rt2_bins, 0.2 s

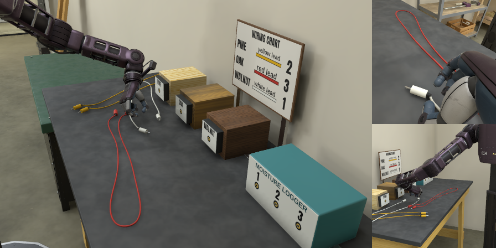R 245 -511 45, -27 -48 -84, -87 49 0, 13, tips 14 21 91, 14 58 92, 5 36 62, -8 33 55, -18 33 50. Base. Camera -826 -738 586, 88 6 -46, 8 -100 2

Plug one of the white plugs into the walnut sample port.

0 128 128 124 128 128 127 212 128 128 128 128 128 128 128 128 128 128 128 128 128 128 128 128 128 128
